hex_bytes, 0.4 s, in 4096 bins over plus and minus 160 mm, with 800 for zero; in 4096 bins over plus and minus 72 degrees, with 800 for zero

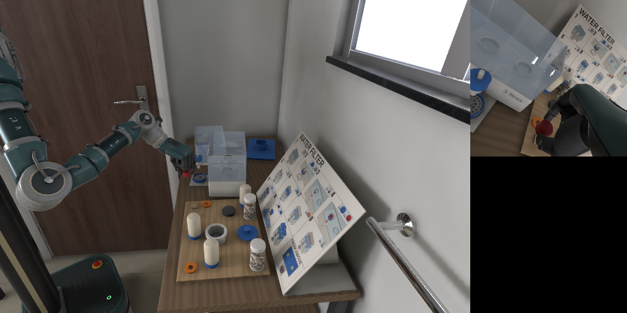R -172 498 788, 11 99 -1, 99 -11 -5, 11, tips 15 29 124, 16 64 125, 7 45 63, -10 43 56, -22 42 51. Base. Camera 628, 0 49 87, 100 0 0

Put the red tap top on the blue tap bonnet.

C798D36CF80881A756FFF7F47AC8177F384C81A8008008007FC8087FF8097F380D800800800
